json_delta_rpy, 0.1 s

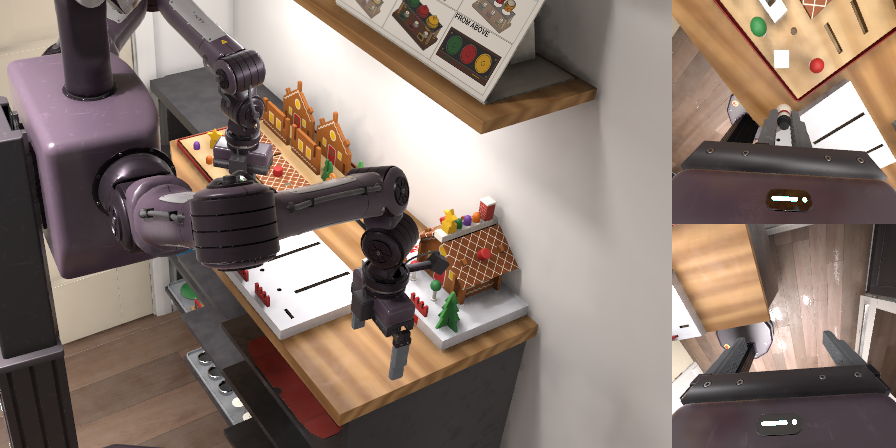R 363 -400 191, 0 0 -100, 0 -100 0, 110. L 376 173 103, 1 1 -100, 77 -64 0, 18. Base. Camera -205 -1249 1169, 40 70 -59, 89 -45 6

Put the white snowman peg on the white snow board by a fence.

{"left": {"position": {"x": -15.2, "y": -15.4, "z": -4.4}, "grip": 0.00}}
